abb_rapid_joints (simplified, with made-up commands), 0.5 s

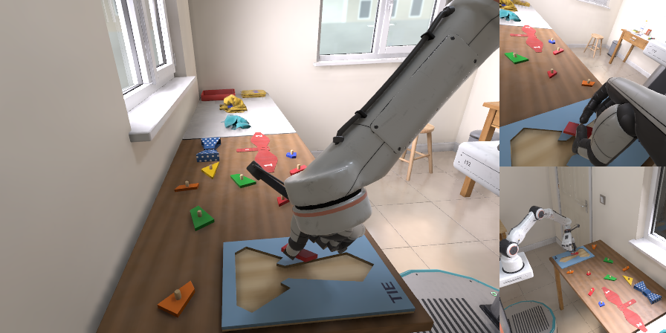R joints -28 57 73 -59 99 148, 641 134 70, 27 -23 -94, -66 -75 -1, 0, tips 25 51 155, 26 78 157, 9 64 89, -15 61 80, -31 59 72. Torso joints 535. Base. Camera 726 580 476, 3 -90 -43, -100 -1 -4
MoveAbsJ [-27.6,57.3,72.7,-59.0,98.8,148.2], v10, fine, tool0;
g_MoveTo 0.0;
Set_thumb [24.5,51.4,154.9];
Set_index [26.0,77.7,157.3];
Set_middle [9.4,63.7,88.9];
Set_ring [-14.6,60.6,79.5];
Set_little [-31.2,59.4,72.4];
Set_torso [534.7];
Set_base [0.0,0.0,0.0];

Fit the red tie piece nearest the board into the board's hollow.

MoveAbsJ [-26.2,60.7,68.2,-49.3,110.5,159.4], v150, fine, tool0;
Set_thumb [25.2,58.9,151.7];
Set_index [27.3,71.1,153.9];
Set_middle [9.4,63.7,88.8];
Set_ring [-15.0,61.1,79.2];
Set_little [-30.3,58.9,72.7];
